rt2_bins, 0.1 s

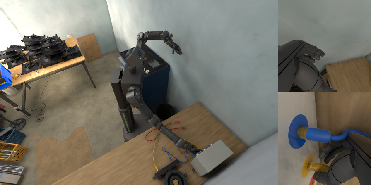R 642 -482 49, 99 -10 1, 1 1 -100, 25, tips 12 21 104, 20 58 105, 5 58 105, -9 34 53, -18 32 48. L 445 226 559, 20 -82 -54, -83 -43 36, 81, tips 13 10 103, 18 -89 104, 3 -89 105, -11 -90 102, -24 -88 86. Base. Camera 251 -855 1296, -12 63 -77, 99 9 -8

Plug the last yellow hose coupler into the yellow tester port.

0 125 131 129 124 133 124 155 128 128 128 128 129 128 128 128 128 128 128 129 128 128 128 128 128 128 128 128 128 0 128 128 128 128 128 128 128 128 128 128 128 128 128 128 128 128 128 128
